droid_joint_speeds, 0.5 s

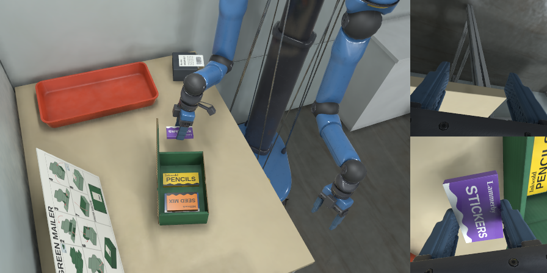R joints -5 -1 122 -7 -109 58, 453 -209 897, 23 -9 -97, 82 56 14, 56. L joints 30 2 105 10 -89 -58, 471 397 826, 34 0 -94, 47 87 17, 75. Torso joints 677. Base. Camera 1195 187 1996, -56 -22 -80, -47 88 8

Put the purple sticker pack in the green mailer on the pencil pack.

[-0.26, 0.57, -0.72, -0.02, 0.08, 0.32, 0.51, 0.00, 0.00, 0.00, 0.00, 0.00, 0.00, 0.20, 0.000, 0.000, 0.000, 0.000]
